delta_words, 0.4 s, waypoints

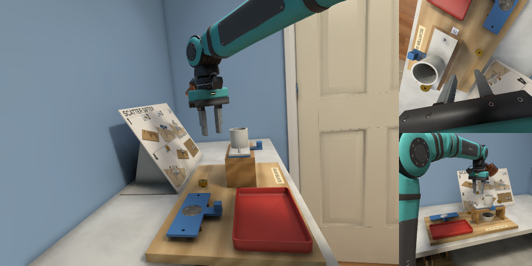R 26 102 646, 0 100 0, -88 0 -48, 38. Camera 279, -2 16 99, 99 10 0

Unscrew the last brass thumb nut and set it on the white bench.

R right 29 up 18 away 29 cw 28
